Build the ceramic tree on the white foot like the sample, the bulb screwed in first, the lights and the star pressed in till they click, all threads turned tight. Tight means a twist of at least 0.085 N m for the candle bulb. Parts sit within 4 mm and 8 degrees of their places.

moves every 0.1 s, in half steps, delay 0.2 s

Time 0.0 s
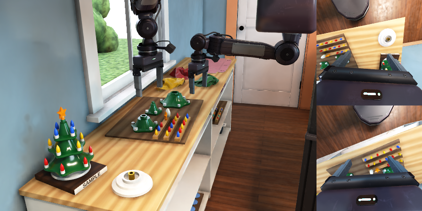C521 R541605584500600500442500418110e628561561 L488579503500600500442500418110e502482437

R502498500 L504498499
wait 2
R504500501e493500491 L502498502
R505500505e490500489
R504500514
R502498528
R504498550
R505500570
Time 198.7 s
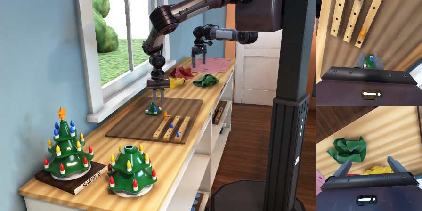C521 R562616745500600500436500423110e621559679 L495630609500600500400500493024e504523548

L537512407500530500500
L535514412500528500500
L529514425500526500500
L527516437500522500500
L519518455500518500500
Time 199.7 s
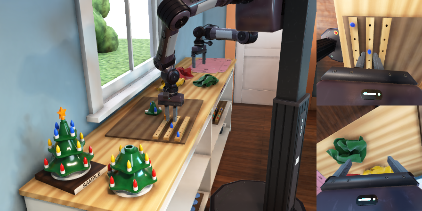C521 R562616745500600500436500423110e621559679 L508640574500600500406500535024e512515522

L504498499
hold
hold
hold
L502500502
L501500504
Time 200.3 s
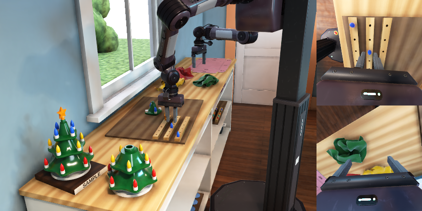C521 R562616745500600500436500423110e621559679 L508640574500600500406500535024e512515522

hold
hold
hold
L504504499
L504512501
L502522502
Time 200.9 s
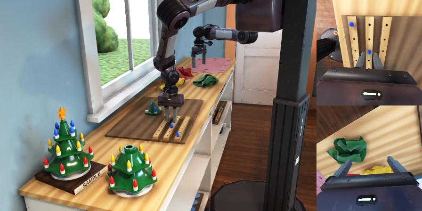C521 R562616745500600500436500423110e621559679 L508640575500600500406500535024e512516522

L500528500500500500476
L502524500
L502514500
L504506499
hold
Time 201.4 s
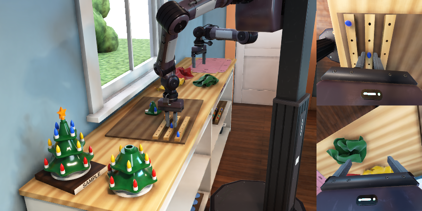C521 R562616745500600500436500423110e621559679 L508647575501600500406500535023e511520526

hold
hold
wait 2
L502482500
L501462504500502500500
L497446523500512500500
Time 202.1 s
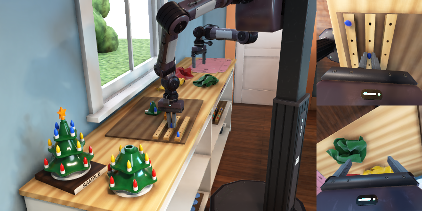C521 R562616745500600500436500423110e621559679 L508647575501600500406500535012e511520526

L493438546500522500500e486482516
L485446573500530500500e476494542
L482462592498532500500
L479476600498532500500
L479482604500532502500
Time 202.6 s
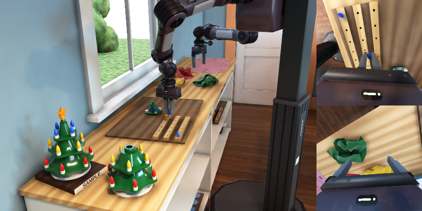C521 R562616745500600500436500423110e621559679 L506633587501600501414500552013e509515527

L481488604500532502500
L481492602500532502500
L481496600500532500500e491510602
L482502596500530500500e497506604
L483508586500526502500
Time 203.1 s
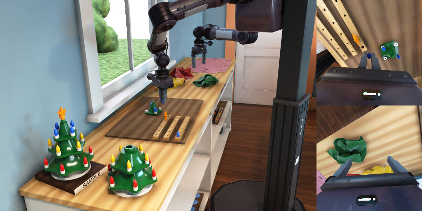C521 R562616745500600500436500423110e621560679 L499630616500600500434500576012e503520551

L486516569500522502500
L492524544502516500500
L497530523502512500500
L499524506
L500516500500502502500
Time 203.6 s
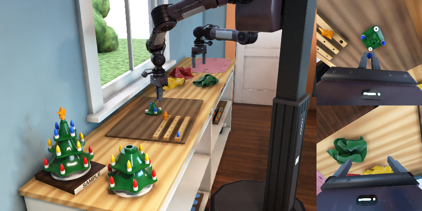C521 R562616745500600500436500423110e621560679 L495635636500600500453500588012e505524574

L502508498
hold
hold
L502498498
hold
hold
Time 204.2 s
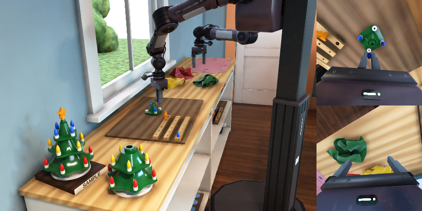C521 R562616745500600500436500423110e621560679 L495638636500600500454500589012e506525576

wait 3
L502498498
hold
hold
L502504498
L502512498
L502516498
L502516498
L502514498
L502512498
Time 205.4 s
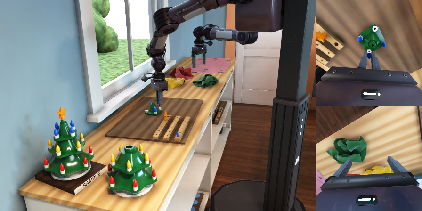C521 R562616745500600500436500423110e621560679 L495641636500600500454500589012e507527577

L502510498
L502508498
hold
hold
hold
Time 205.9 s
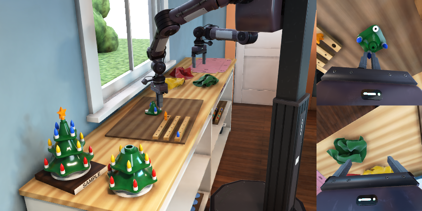C521 R562616745500600500436500423110e621560679 L495644636500600500454500589012e508528578

L502514498
L502522498
L502518498
hold
L501506496
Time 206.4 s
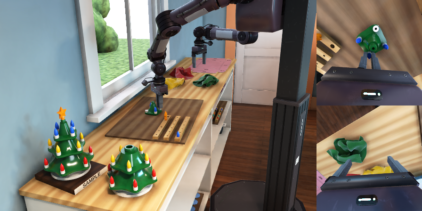C521 R562616745500600500436500423110e621560679 L495645636500600500454500589012e509529579

L501498496500500500512
L501496496
L502494498
hold
hold
